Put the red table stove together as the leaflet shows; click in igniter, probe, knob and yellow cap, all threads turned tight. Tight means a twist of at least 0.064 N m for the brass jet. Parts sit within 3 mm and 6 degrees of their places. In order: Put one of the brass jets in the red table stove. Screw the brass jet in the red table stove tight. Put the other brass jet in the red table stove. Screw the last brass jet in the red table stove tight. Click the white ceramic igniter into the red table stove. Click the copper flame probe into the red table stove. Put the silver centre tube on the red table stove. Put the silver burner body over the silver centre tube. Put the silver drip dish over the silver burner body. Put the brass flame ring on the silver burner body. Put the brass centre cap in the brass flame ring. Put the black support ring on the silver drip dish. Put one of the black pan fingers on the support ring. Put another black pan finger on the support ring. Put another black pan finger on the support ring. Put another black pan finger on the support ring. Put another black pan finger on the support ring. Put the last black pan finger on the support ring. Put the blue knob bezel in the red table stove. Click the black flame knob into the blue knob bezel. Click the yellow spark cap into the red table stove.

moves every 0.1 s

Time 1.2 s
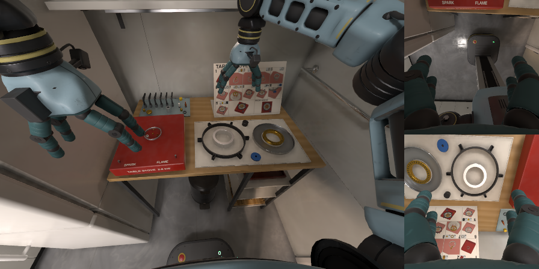C548 R534556364500600500400500491111t519434631i519566631m481566631r481434631e575514301 L455544293500600500600500509112t519566631i519434631m481434631r481566631e396498245 E495548

R501500498t500501500i500499500m500499500r500501500 L500500499
R507502492500502500500t500512500i500488500m500488500r500512500 L493504495500497500500
R518505482500504500500 L481510489500492500500
R532510468500508500500t500511500i500489500m500489500r500511500 L465517482500483500500
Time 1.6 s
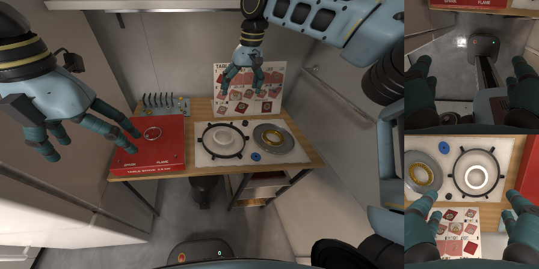C548 R537557362500600500400500494095t519445631i519556632m481556632r481444632e578514300 L452545292500600500599500514112t519566631i519434631m481434631r481566631e394500244 E495548

R544513456500512500500t500510499i500490499m500490499r500510499 L451523476500475500500
R552517448500516500500t500511500i500490500m500490500r500510500e568504462 L443528472500468500500
R556518444500519500500t500511500i500489500m500489500r500511500e567509457 L439530471500466501500
R557519442499521500500t500512500i500489500m500489500r500511500e564516453 L444529472500469501500
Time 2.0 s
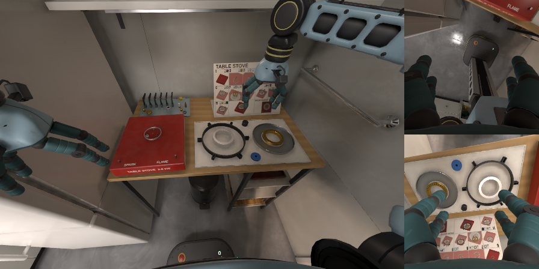C548 R552562347500600501401500510072t519457631i519545631m481545631r481455631e598515290 L434554284501600501590499544112t519566631i519434631m481434631r481566631e382516235 E495548

R558520442499522500500t500512500i500489500m500489500r500511500e561525450 L453526475500475501500
R558520442499523500500t500512500i500489500m500489500r500511500e557534447 L467519482500483502500
R559520442499524500500t500512500i500489500m500489500r500511500e551543446 L482512489
R559520441499525500500t500512500i500488500m500488500r500512500e545553444 L492505494
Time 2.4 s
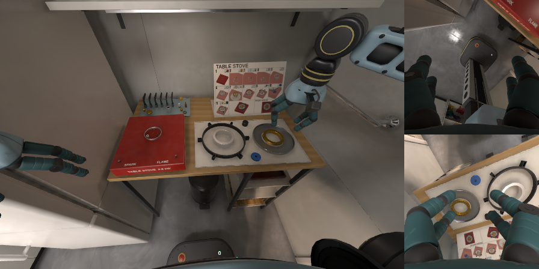C548 R570568330500600502406499534045t519471631i519533632m481533632r481467632e617524273 L424560279501600501580499560112t519566631i519434631m481434631r481566631e375538232 E495548

R559521442498525500500t500505500i500488500m500488500r500512500e538564444
R558521442498525500500t500506500i500489500m500489500r500507500
R557520442498525500500i500494500m500494500r500506500
R556520444499525499500t500506499i500493498m500493498r500508498e509565438
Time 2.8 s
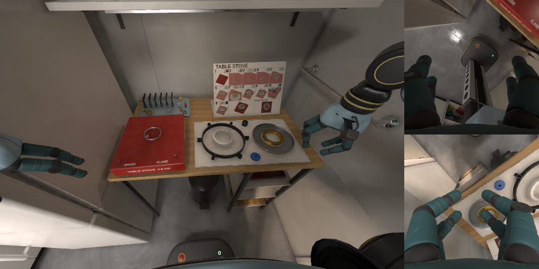C548 R588575312499600501418498557027t519478631i519522632m481522632r481477632e627545255 L424560279500600501580500560112t519566631i519434631m481434631r481566631e374539232 E495548

R555519445499524499500t500515495i500480492m500480492r500522492e501546433 L500500499500500500500
R555519446498523498500t500501500i500499500m500499500r500502500e496528426
R557518444498522498500t500497501e489513420
R558518443498521498500e483501417
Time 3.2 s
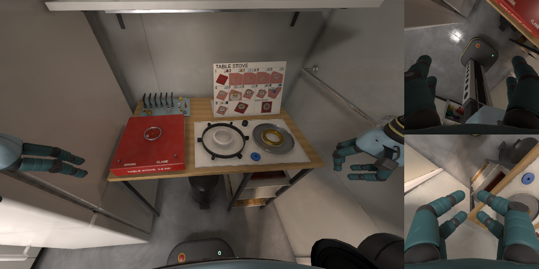C548 R604581296498600501434498575019t519482631i519517630m481517630r481483630e627559233 L424560279500600500580500560112t519566631i519434631m481434631r481566631e374539232 E495548

R558517442499519498500e476492418 L499500499
R555516446499517498500e472482424
R547513453499514498500e472476437
R537509464499510498500e477473456
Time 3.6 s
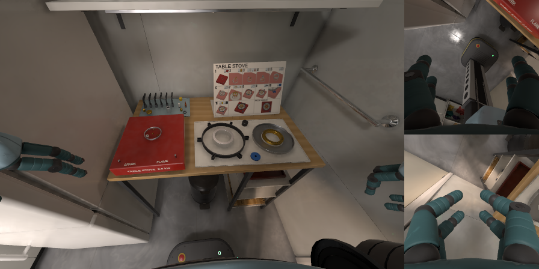C548 R620586281499600501448499585024t519480631i519520631m481520631r481480631e619556210 L424560279500600501580500560112t519566631i519434631m481434631r481566631e374539232 E495548

R523505477e485481474
Re492488487
hold
hold
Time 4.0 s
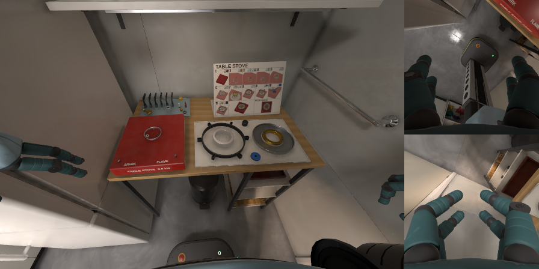C548 R624587277500600500451500587024t519480631i519520631m481520631r481480631e615551203 L424560279500600501580500560112t519566631i519434631m481434631r481566631e374539232 E495548

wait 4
L499499499
hold
hold
L500500499
hold
hold
R500502500 L500501499
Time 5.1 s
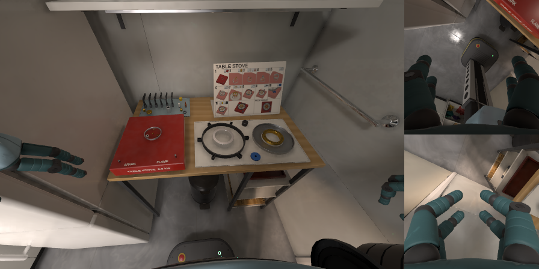C548 R624587276500600500451500587024t519480631i519520631m481520631r481480631e615550203 L423560279500600501580500560112t519566631i519434631m481434631r481566631e374539232 E495548

R500507500e500507500 L499507499e500508500
R500514499e500515500 L499514500e500515500
R499519499e500521500 L500520500e500520500
R499518499e500519501 L500518500
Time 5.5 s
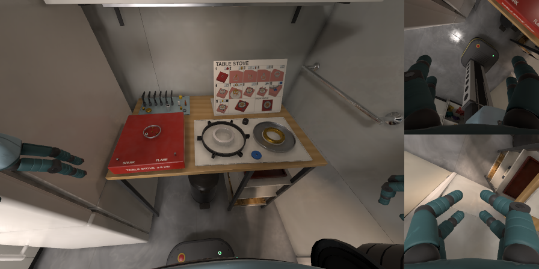C548 R624587276500600500451500587024t519480631i519520631m481520631r481480631e615549203 L423560279500600500580500560112t519566631i519434631m481434631r481566631e374538232 E495548

R500512500e500512500 L500512500
Re500505500
hold
hold
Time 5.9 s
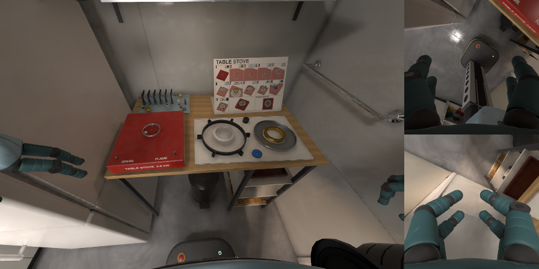C548 R624588277500600500451500587024t519480631i519520631m481520631r481480631e615551203 L423560279500600501580500560112t519566631i519434631m481434631r481566631e374540232 E495548

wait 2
B500500501
B501500503
B501500507
B502500511
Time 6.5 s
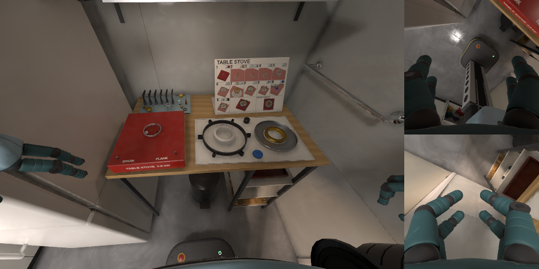C548 R624588277500600500451500587024t519480631i519520631m481520631r481480631e615551203 L423560279500600501580500560112t519566631i519434631m481434631r481566631e374540232 E495548

B502501513
B502501515
B502500516
B503500517
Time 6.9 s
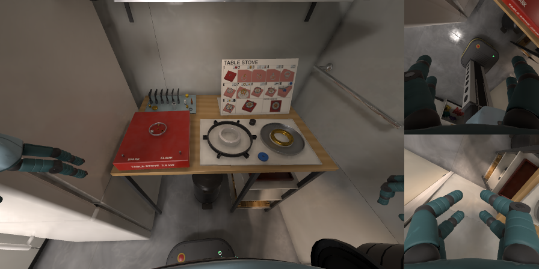C548 R624588277500600500451500587024t519480631i519520631m481520631r481480631e616551203 L423560279500600501580500560112t519566631i519434631m481434631r481566631e374540232 E495548

B503501516
B502501514
B502500512
B502500509
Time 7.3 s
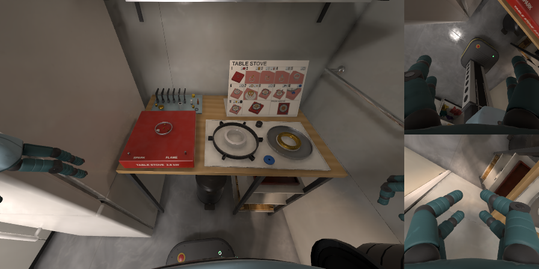C548 R624588276500600500451500587024t519480631i519520631m481520631r481480631e616551203 L423560279500600501580500560112t519566631i519434631m481434631r481566631e374540232 E495548

B501500506
hold
hold
B500500501
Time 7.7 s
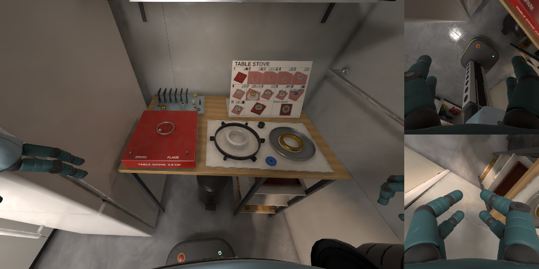C548 R624588277500600500451500587024t519480631i519520631m481520631r481480631e615551203 L423560279500600501580500560112t519566631i519434631m481434631r481566631e374540232 E495548

hold
B501500502
B501500503
B501500504
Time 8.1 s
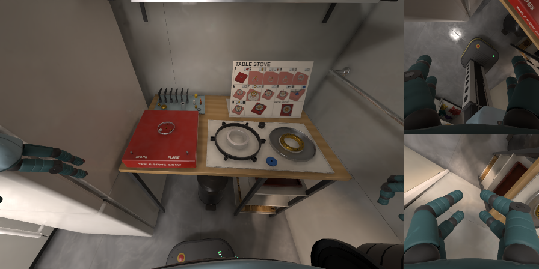C548 R624588277500600500451500587024t519480631i519520631m481520631r481480631e615551203 L423560279500600501580500560112t519566631i519434631m481434631r481566631e374540232 E495548

B500500504
B500500504
B501500505
B501500506
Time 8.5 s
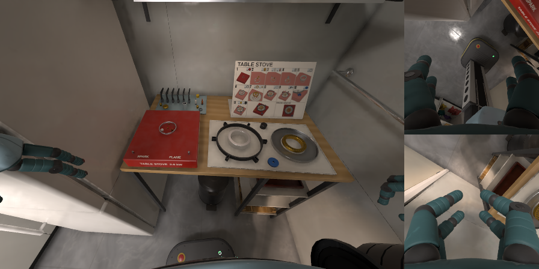C548 R624588277500600500451500587024t519480631i519520631m481520631r481480631e615551203 L423560279500600501580500560112t519566631i519434631m481434631r481566631e374540232 E495548

B501501506
B501501506
B501500507
B501500507
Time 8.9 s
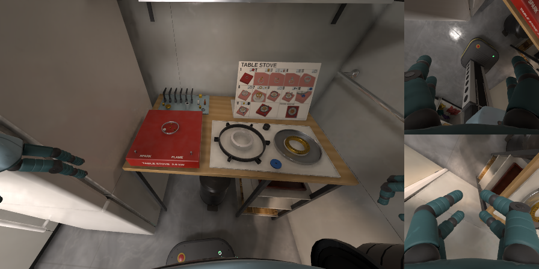C548 R624588277500600500451500587024t519480631i519520631m481520631r481480631e616551203 L423560279500600501580500560112t519566631i519434631m481434631r481566631e374540232 E495548

B501500508
B502500508
B502500508
B502500508
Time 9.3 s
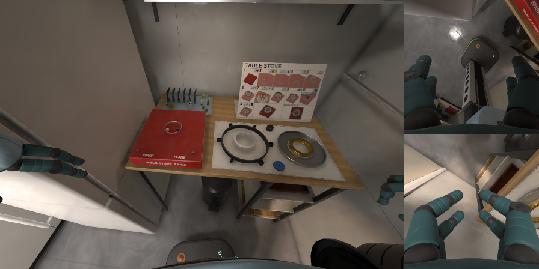C548 R624588277500600500451500587024t519480631i519520631m481520631r481480631e615551203 L423560279500600501580500560112t519566631i519434631m481434631r481566631e374540232 E495548

B501500509
B501501509
B501501509
B502500510
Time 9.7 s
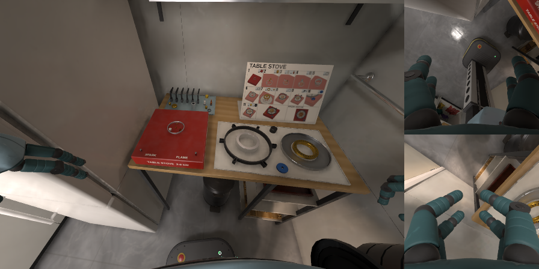C548 R624588276500600500451500587024t519480631i519520631m481520631r481480631e614551203 L424560279497600500581502559112t519566631i519434631m481434631r481566631e373538232 E495548

L495500498 B502500510
B501501510
B501501509
B501500509
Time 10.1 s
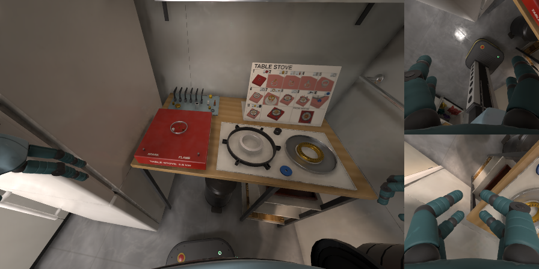C548 R623588276500600500451500587024t519480631i519520631m481520631r481480631e613551202 L423560279494600498582506557112t519566631i519434631m481434631r481566631e373535231 E495548

B502500509
B501501510
B501501509
B501500509
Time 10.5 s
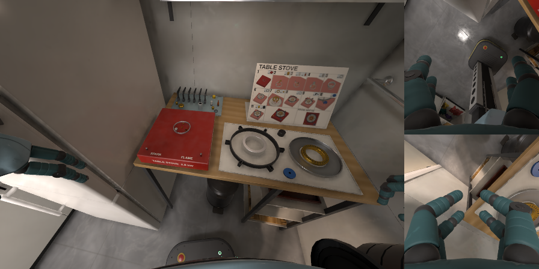C548 R623588276500600500451500587024t519480631i519520631m481520631r481480631e613551202 L423560278491600498583509555112t519566631i519434631m481434631r481566631e372533231 E495548

L493501497501499499500 B498500487
L493501497501499498500 B496500474
hold
hold
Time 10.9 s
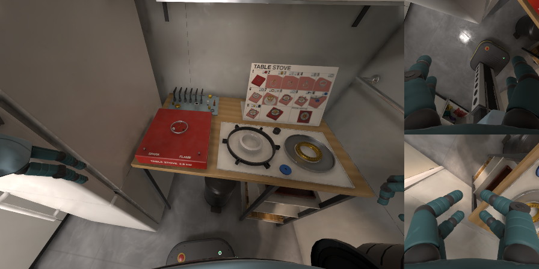C548 R624587277501600500451500587024t519480631i519520631m481520631r481480631e616551203 L424561279490599498584509554112t519566631i519434631m481434631r481566631e376532233 E495548

hold
hold
hold
hold
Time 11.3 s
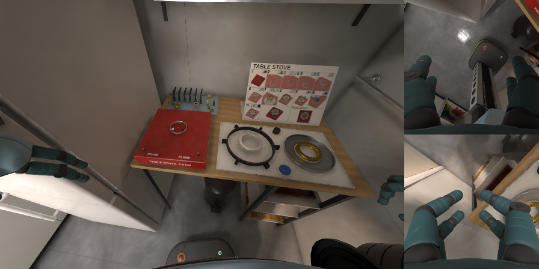C548 R624588276500600500451500587024t519480631i519520631m481520631r481480631e615551202 L424561279491600498583508555112t519566631i519434631m481434631r481566631e375532232 E495548

hold
hold
hold
hold
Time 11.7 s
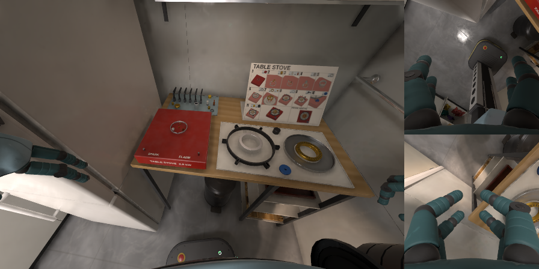C548 R624588277500600500451500587024t519480631i519520631m481520631r481480631e615551203 L424561279492600498583508555112t519566631i519434631m481434631r481566631e375533232 E495548

hold
hold
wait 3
L505491494
L512481488
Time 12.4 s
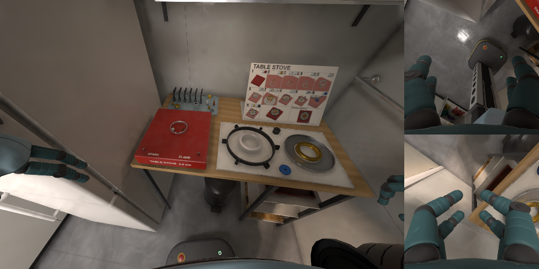C548 R624588276500600500451500587024t519480631i519520631m481520631r481480631e615551203 L425559278492600498583508555112t519566631i519434631m481434631r481566631e375532232 E495548

L520468479500501500500
L526459473500502500500
L529455470
L527457471
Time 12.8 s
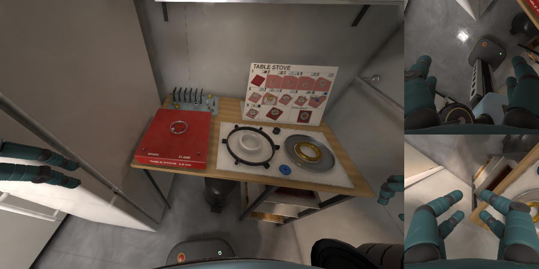C548 R624588277500600500451500587024t519480631i519520631m481520631r481480631e615551203 L432547270491600499584508553112t519566631i519434631m481434631r481566631e379521229 E495548

L511470475
L491484479e501503481
L475496482499499499500e501512465
L464503483499496500500e506513446
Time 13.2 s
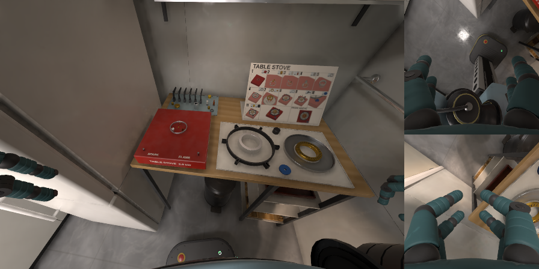C548 R624588276500600500451500587024t519480631i519520631m481520631r481480631e615551203 L430542264491600499584508554112t519566631i519434631m481434631r481566631e380519223 E495548

L457508481499491500500e516512431
L450511479500487500500e524515423
L443516477500482500500e533517420
L434522475501477499500e542518424
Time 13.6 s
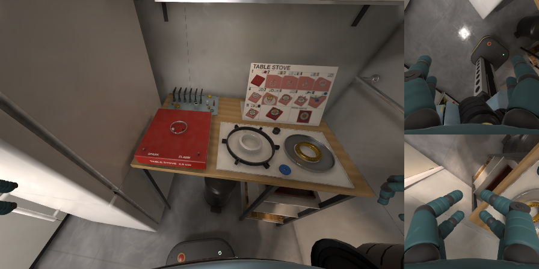C548 R624588277500600500451500587024t519480631i519520631m481520631r481480631e615551203 L418545259492600497578508563112t519566631i519434631m481434631r481566631e386523202 E495548

L428528474500474500500e541520435
L425533475501473500500e537520450
L431534478500475501500e528517465
L441531482500480502500
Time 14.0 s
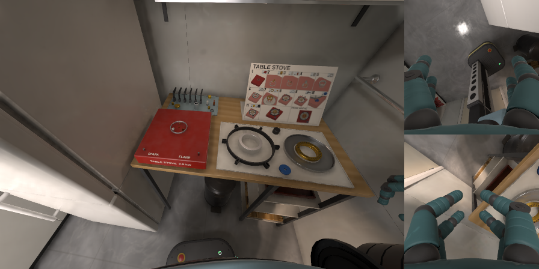C548 R624588277500600500451500587024t519480631i519520631m481520631r481480631e615551203 L394555252495600496555507583112t519566631i519434631m481434631r481566631e397529185 E495548

L457524487500486502500
L474515492
hold
hold
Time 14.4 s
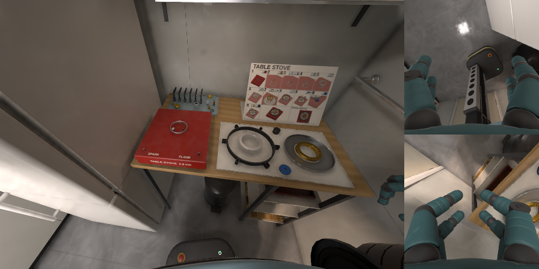C548 R624588277500600500451500587024t519480631i519520631m481520631r481480631e615551203 L385560249494600495548507588112t519566631i519434631m481434631r481566631e400531181 E495548

hold
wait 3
L499500501
L500500502
hold
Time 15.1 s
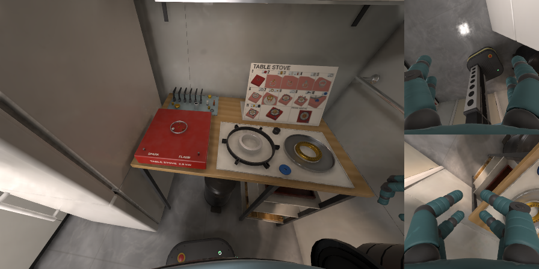C548 R624588277500600500451500587024t519480631i519520631m481520631r481480631e615551203 L385560249494600495547507588112t519566631i519434631m481434631r481566631e400531181 E495548

hold
hold
hold
B501500502
B502500507
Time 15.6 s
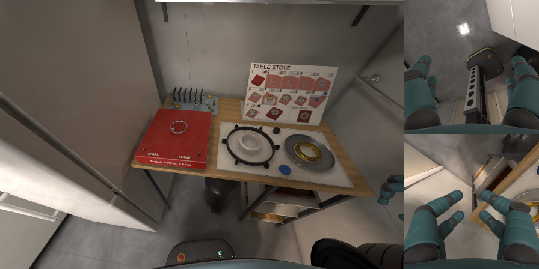C548 R624588277500600500451500587024t519480631i519520631m481520631r481480631e615551203 L385560249494600495547507588112t519566631i519434631m481434631r481566631e400531182 E495548

B504500515
B507500524
B510500533
B512500541
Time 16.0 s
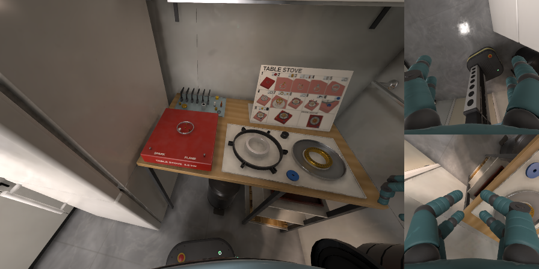C548 R624588277500600500451500587024t519480631i519520631m481520631r481480631e615551204 L385560249494600495547507588112t519566631i519434631m481434631r481566631e400531182 E495548

B513500548
B515500554
B517500560
B519501566
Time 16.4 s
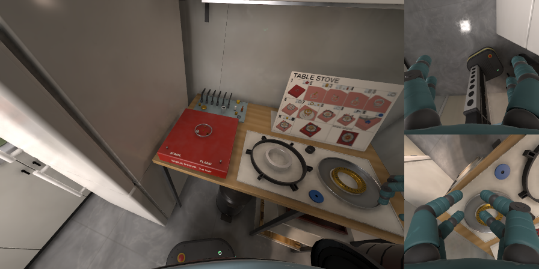C548 R624588277500600500451500587024t519480631i519520631m481520631r481480631e615551203 L385560249494600495547507588112t519566631i519434631m481434631r481566631e400531182 E495548

B521501572
B522501576
B523501579
B523501582
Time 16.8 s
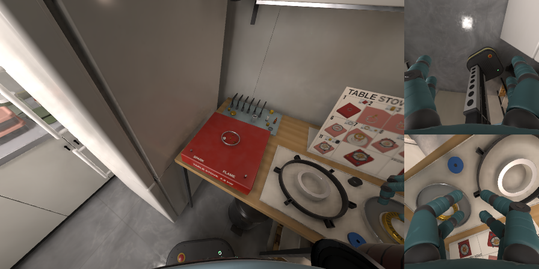C548 R624588277500600500451500587024t519480631i519520631m481520631r481480631e615551203 L385560249494600495547507588112t519566631i519434631m481434631r481566631e400531181 E495548

B524501584
B524501585
B524501585
B524501585
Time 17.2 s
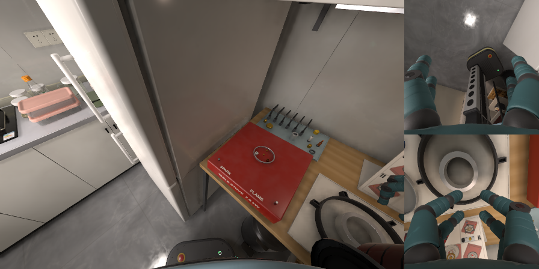C548 R624588277500600500451500587024t519480631i519520631m481520631r481480631e615551203 L385560249494600495547507588112t519566631i519434631m481434631r481566631e400531181 E495548

B524501583
B523501581
B522501578
B521501574
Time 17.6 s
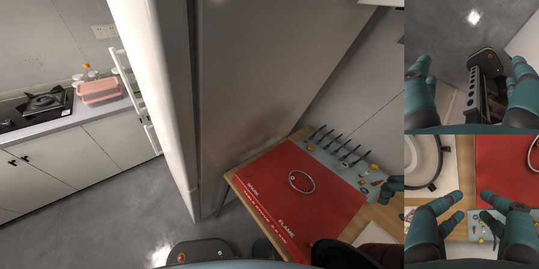C548 R624588277500600500451500587024t519480631i519520631m481520631r481480631e615551203 L385560249494600495547507588112t519566631i519434631m481434631r481566631e400531181 E495548

B520500569
L499500500 B518500563
B516500557
B514501551
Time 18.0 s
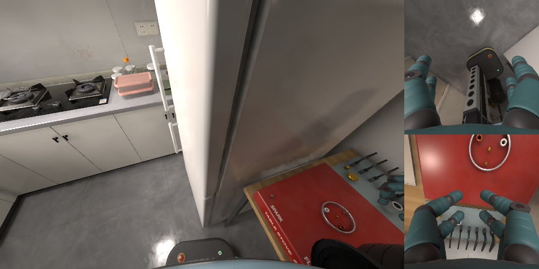C548 R624588277500600500451500587024t519480631i519520631m481520631r481480631e615551203 L385560249494600495547507588112t519566631i519434631m481434631r481566631e400531181 E495548

B513500544
B511500536
B508500528
B505500520
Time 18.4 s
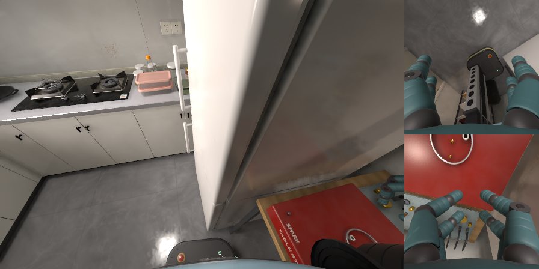C548 R624588276500600500451500587024t519480631i519520631m481520631r481480631e615551203 L385560249494600495547507588112t519566631i519434631m481434631r481566631e400531181 E495548

B503500511
hold
hold
hold
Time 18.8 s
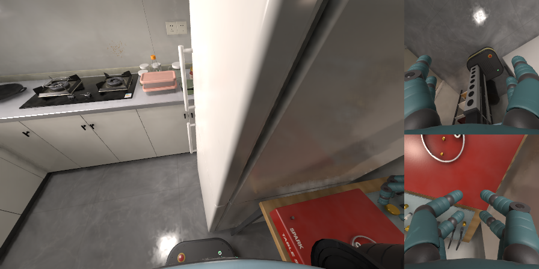C548 R624588277500600500451500587024t519480631i519520631m481520631r481480631e615551203 L385560249494600495547507588112t519566631i519434631m481434631r481566631e400531182 E495548

hold
hold
E496500
E479499
E451498
